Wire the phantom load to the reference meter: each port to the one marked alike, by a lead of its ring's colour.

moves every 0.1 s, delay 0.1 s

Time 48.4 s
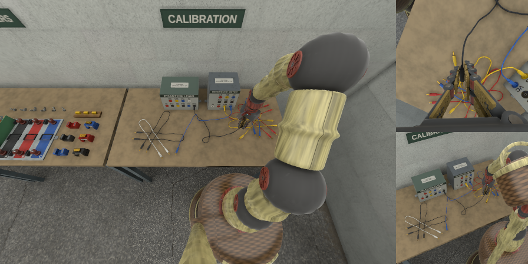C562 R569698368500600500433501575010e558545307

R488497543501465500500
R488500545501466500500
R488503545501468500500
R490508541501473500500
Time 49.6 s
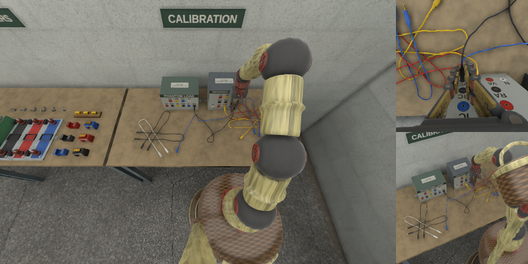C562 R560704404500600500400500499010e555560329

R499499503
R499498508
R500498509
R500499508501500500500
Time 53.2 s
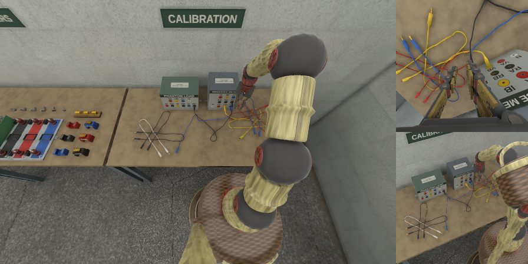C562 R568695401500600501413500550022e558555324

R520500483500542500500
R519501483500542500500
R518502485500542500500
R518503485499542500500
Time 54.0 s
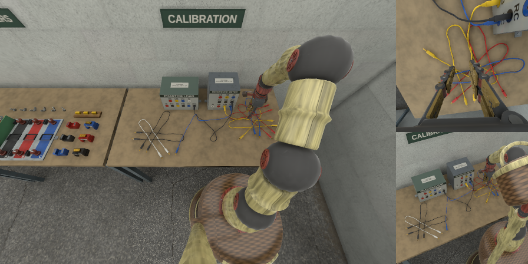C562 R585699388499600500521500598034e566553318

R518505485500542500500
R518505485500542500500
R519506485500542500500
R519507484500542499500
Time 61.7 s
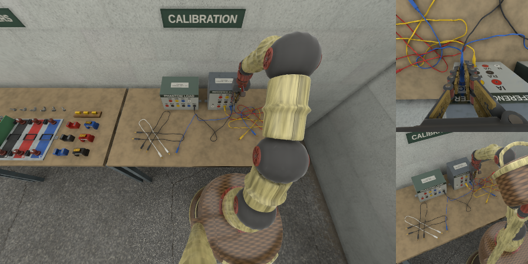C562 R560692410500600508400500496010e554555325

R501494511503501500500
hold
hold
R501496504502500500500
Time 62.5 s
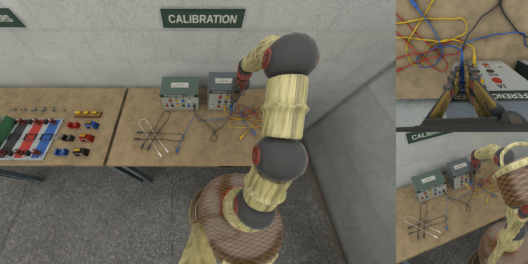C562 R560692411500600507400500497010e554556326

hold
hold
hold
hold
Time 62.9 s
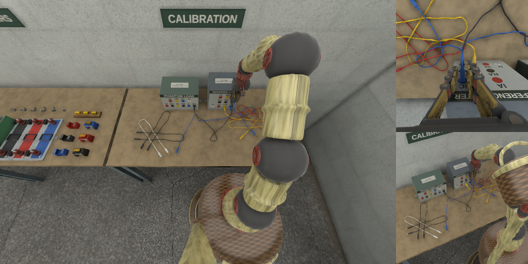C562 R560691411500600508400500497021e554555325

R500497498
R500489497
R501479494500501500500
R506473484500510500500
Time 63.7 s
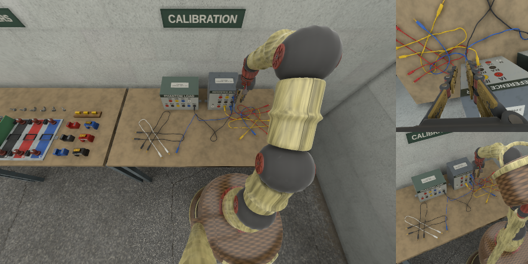C562 R565681402501600507403500524021e555547315

R521512480498542500500
R519512481498542500500
R518511480499543501500
R518512480500543501500
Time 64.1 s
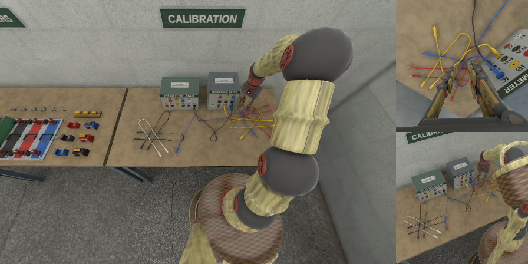C562 R575687392504600502442500581034e559547313

R517512482500542501500
R517513483499542501500
R517514483500543501500
R517516483500543501500
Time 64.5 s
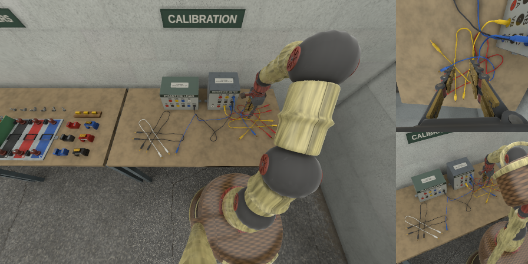C562 R581692386503600500493500600034e563549314

R517516482500542501500
R518518482501542501500
R519520482501541500500
R517520483501536500500
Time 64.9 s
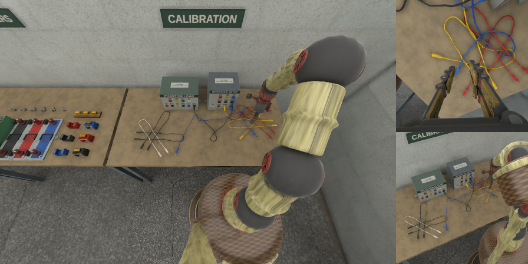C562 R589700378500600499553500585034e568551314

R514520485500530500500
R509517490500519500500
R505512495501508500500
R502505497
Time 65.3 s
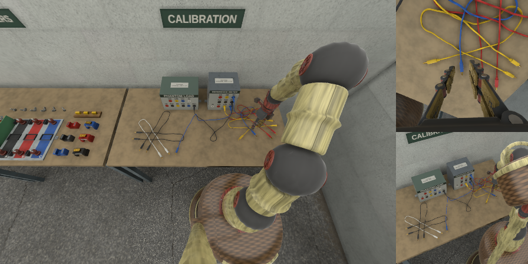C562 R595709373499600499584501554034e573555316

R500500497500501499500
hold
hold
R498512498500496500488
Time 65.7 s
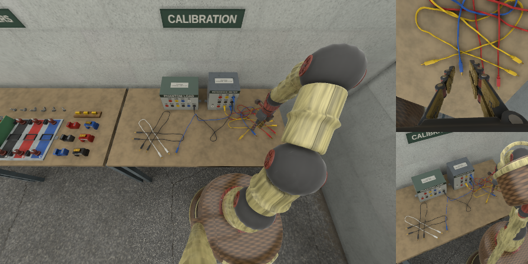C562 R596711372500600500586500552034e574556317

R496525496500494500500
R496530496500495500500
R498525499
R499519498
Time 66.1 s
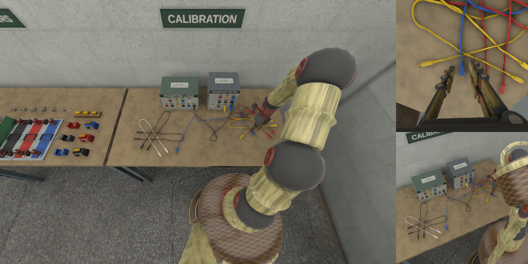C562 R595720372500600499582500557034e575561321

R499511498
R500504499
R499501499
hold
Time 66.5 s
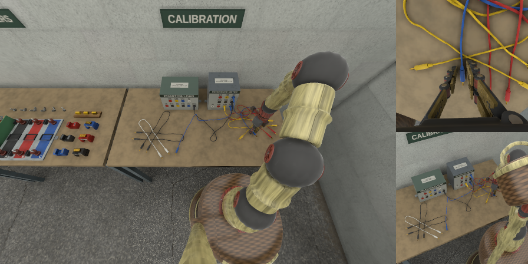C562 R595726372500600500582500557022e576565324

R499501499500500500490
R499501499500500500490
R499501499500500500490
hold
hold
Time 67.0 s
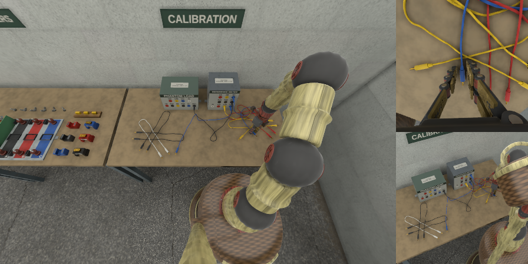C562 R595726372500600500582500557021e576565324

R499501498500500500481
R499500498
hold
hold
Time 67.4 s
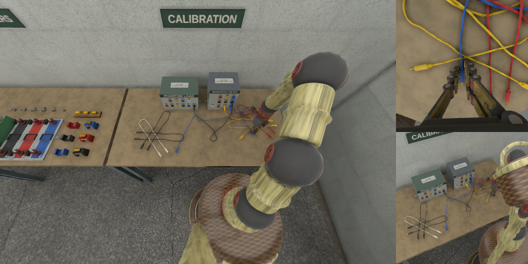C562 R595726372500600500582500557011e576565324

hold
hold
hold
R499490498
R498478498500499500500
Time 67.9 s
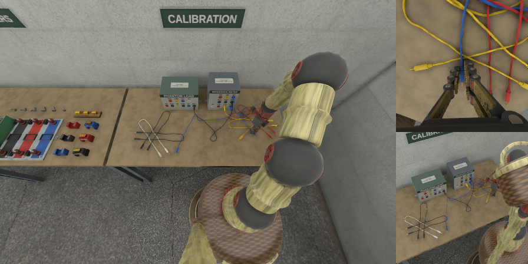C562 R595726371500600500582500557010e576565323

R492462499500494500500
R482453497500487500500
R467456497500480499500
R454466497499475499500
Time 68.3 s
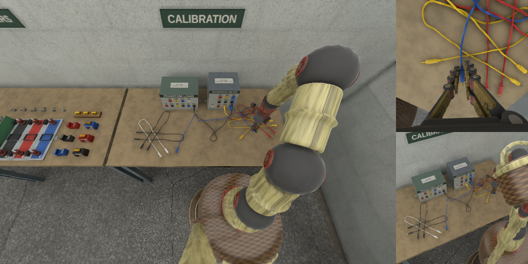C562 R591713371500600501577500564010e571556316

R448476500498471500500
R447482502498469500500
R448486504499468500500
R448488505500467500500
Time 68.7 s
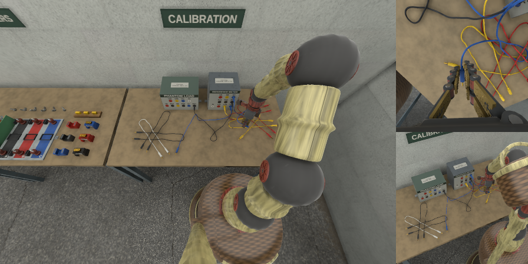C562 R572702371502600499545500589010e559548311

R448491507500466501500
R449493509499465501500
R450495511499465500500
R450496512500465500500
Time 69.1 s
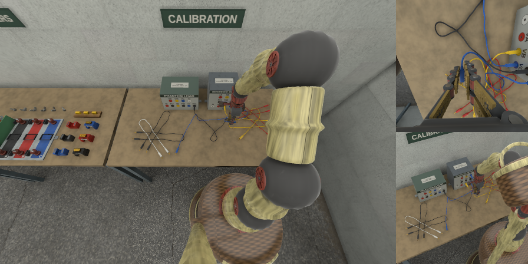C562 R550698374503600500497500600010e548546310

R451496514501465500500
R451497515501465500500
R452499516500465500500
R452501518500466501500
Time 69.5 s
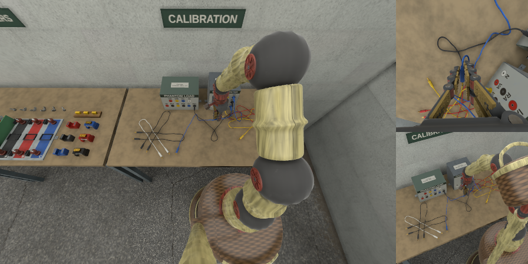C562 R529697380505600502448500585010e538548311

R452502519501467501500
R453503521501467501500
R453504523501468501500
R453507524501470501500
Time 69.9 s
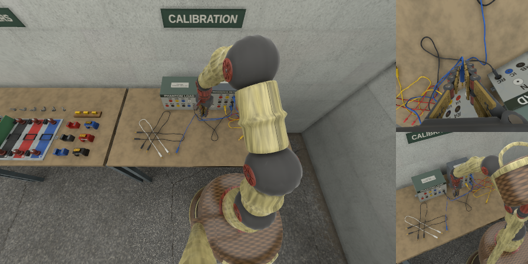C562 R509698388503600504413501550010e528552316

R454512526501472501500
R457517527502474501500
R471525520502481501500
R485530512501489501500
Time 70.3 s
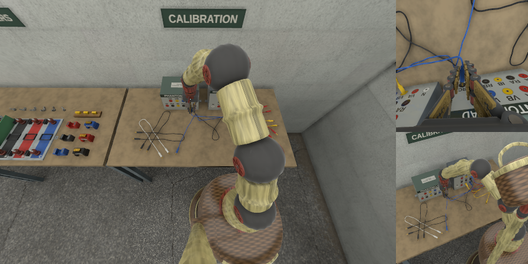C562 R489703399501600505400501510010e518562325

R496526505501495501500
R501516502
R502506500
hold
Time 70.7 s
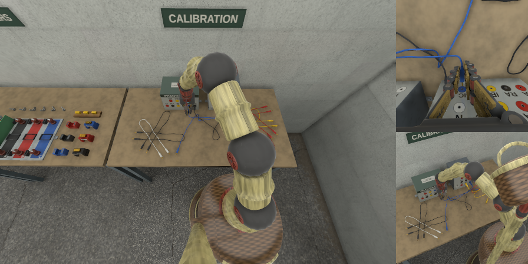C562 R485714402500600506400500499010e515570330

hold
R501499499
hold
hold
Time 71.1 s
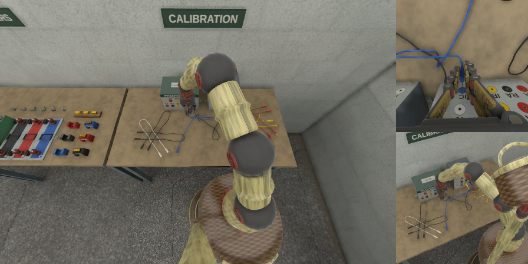C562 R485715403500600507400500499010e515571330

hold
R502498499
hold
hold
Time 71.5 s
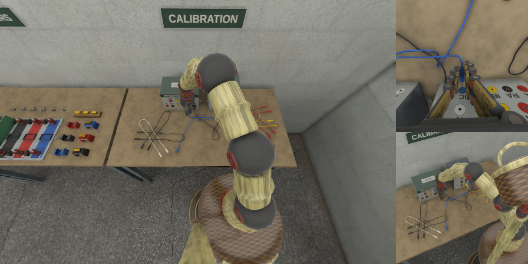C562 R485715403500600507400500499010e515571330

hold
R501498504500499500500
R502498508500498500500
R502499509500498501500
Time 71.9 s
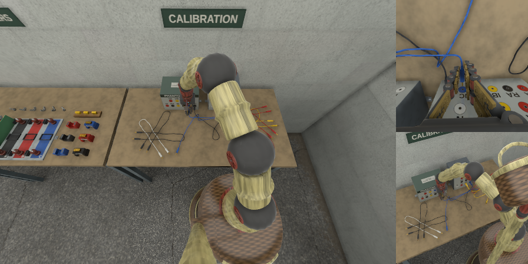C562 R485715404500600507400500498010e515571331

R501499507
R501497507
R501496505501500500500
R501497504
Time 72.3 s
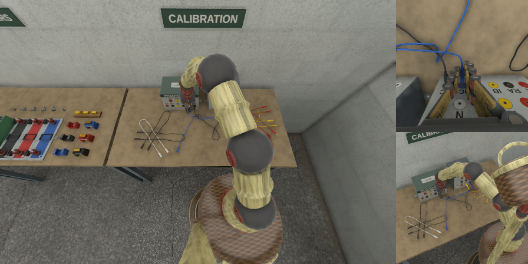C562 R485715407499600506400500496010e515573333

hold
hold
R500497504
R500496507502500500500
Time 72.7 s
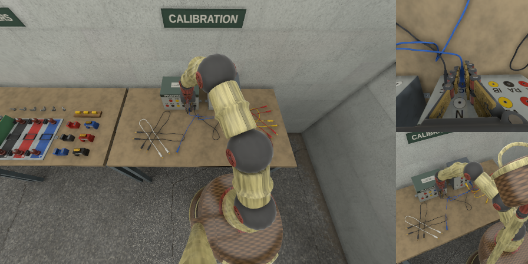C562 R485715408500600507400500496010e515573333

R500495509
R500494510503500501500
R500494512
R500494513
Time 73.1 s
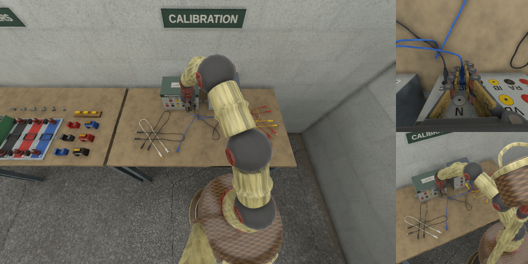C562 R485715411499600507400500496010e515575335

R500494511503500501500
hold
hold
R500496504502500500500
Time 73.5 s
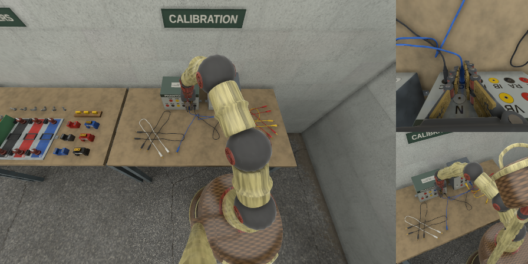C562 R485715412499600507400499496010e515575336

R501497499500501500511
R501498498
R502498498500500500500
hold
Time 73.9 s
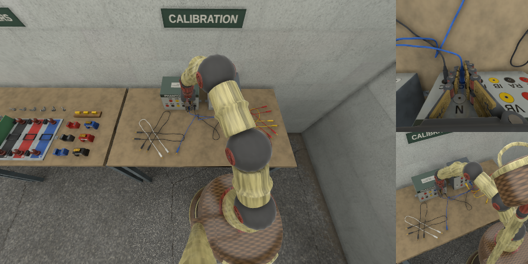C562 R485715410499600506400499497010e515575334

hold
hold
R500496498
R500488496
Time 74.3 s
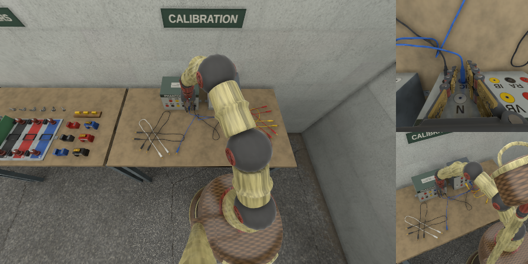C562 R485715410499600506400500496021e515574334

R499478493500499500500
R493467483500492500500
R484462473500483500513
R473470465500473499500
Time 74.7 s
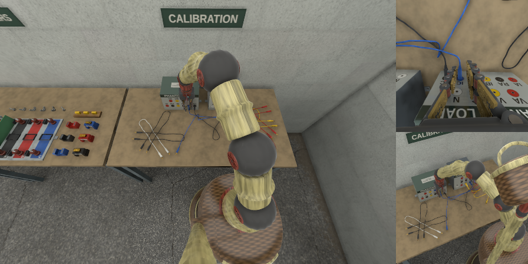C562 R483705405499600507401500488021e516568329

R465482463499465499500
R462492465498462499500
R462495468498460500500
R463497469498459500500
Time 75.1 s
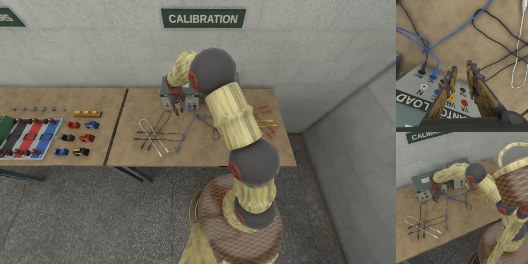C562 R468699391497600505419501442025e511560320

R464497470499459500500
R465498470499459499500
R466500471499458499500
R466501472500458500500
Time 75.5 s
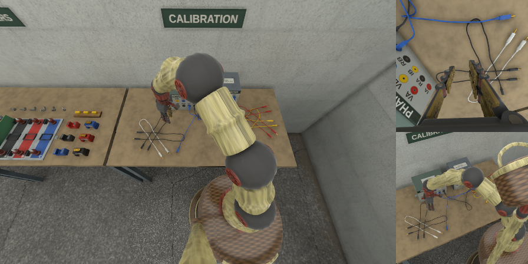C562 R453698378497600501467500405034e504560314

R466502472500459500500
R465502471500459499500
R464503471500459499500
R463504472500459500500
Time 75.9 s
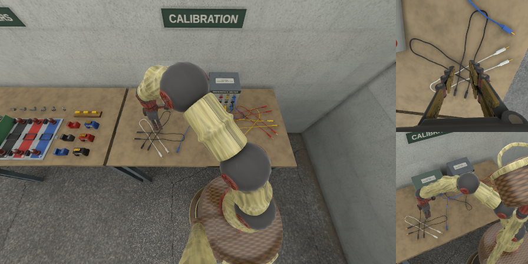C562 R438700366499600500528500404034e495561309

R463506471500459500500
R462508470500460500500
R461510469500463500500
R464513471501468500500
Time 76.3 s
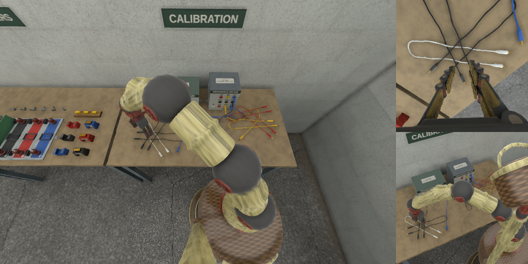C562 R419704352500600499581499442034e483567303

R470514476501475500500
R481513484500485501500
R491510492500493501500
R498505497
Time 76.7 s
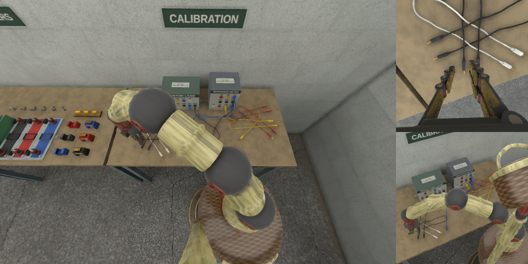C562 R411710346501600500593499464034e478572301

hold
hold
hold
R505511500500502501488
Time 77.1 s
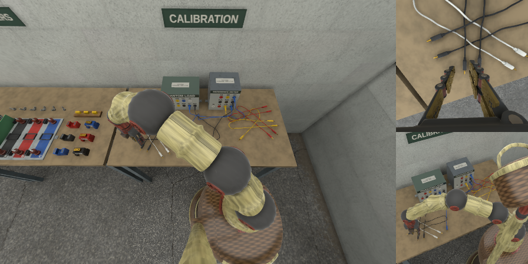C562 R410711345500600500594500465034e476573301

R509524500500504501500
R509530500499503500500
R504525500
R502519499
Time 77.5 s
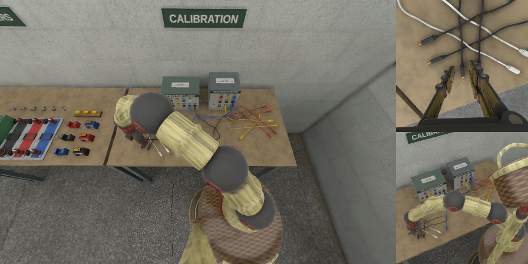C562 R412721346500600499592500462031e475577303

R501512499
R501504499
R501502499501501500490
R501502499500501500490
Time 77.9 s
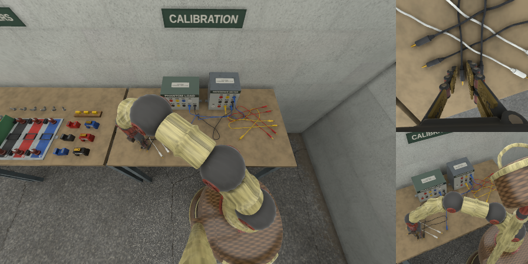C562 R412725346500600500592500462022e473581305

R501502499500500501490
R501501499500500500486
R502501499500500500500
hold
